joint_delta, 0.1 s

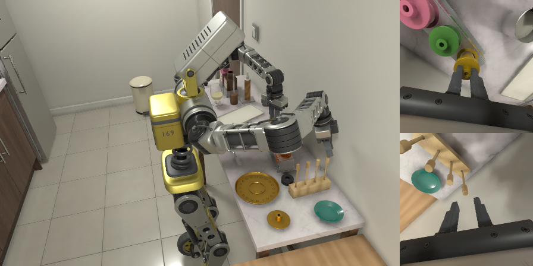R joints 126 47 -122 105 -88 77 -98, 493 -261 185, 30 -16 -94, 48 87 0, 30. L joints 105 28 -103 105 97 -82 106, 420 80 125, 7 4 -100, -50 86 0, 16. Torso joints 462. Base. Camera -70 -1061 923, 10 81 -58, 98 -18 -8

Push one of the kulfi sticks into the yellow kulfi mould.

R490501496503490491506500 L500500500499500500500484 B500500500
